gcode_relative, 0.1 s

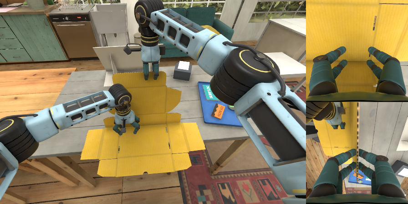R 591 -44 1069, 0 0 -100, 100 -1 0, 0, tips 19 -7 130, 19 6 129, -19 5 129, -19 -7 130. L 500 77 836, 0 0 -100, 0 100 0, 50, tips 19 33 131, 19 -33 131, -19 -33 131, -19 33 131. Base. Head -6 46. Camera 135 -8 1391, 69 -7 -72, -10 -99 0

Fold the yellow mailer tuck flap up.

T2 G91 G1 X2.3 Y-6.9 Z-16.6 A0.0 B0.0 C0.0 S50.2
